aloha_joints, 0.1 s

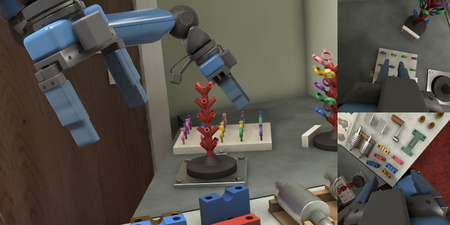R joints -2 -8 130 0 -102 31, 433 -205 213, 34 1 -94, -46 -87 -18, 94. L joints 17 15 76 14 -62 -27, 624 331 86, 52 -6 -85, -12 -99 0, 27. Torso joints 788. Base. Camera 548 -781 350, -8 97 -24, 99 5 -11
[0.294, 0.260, 1.319, 0.243, -1.074, -0.474, 0.29, -0.027, -0.138, 2.262, 0.005, -1.773, 0.549, 1.00, 0.788, 0.000, 0.000, 0.000]

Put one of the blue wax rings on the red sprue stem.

[0.296, 0.261, 1.304, 0.246, -1.061, -0.480, 0.29, -0.028, -0.138, 2.262, 0.004, -1.774, 0.549, 1.00, 0.788, 0.000, 0.000, 0.000]
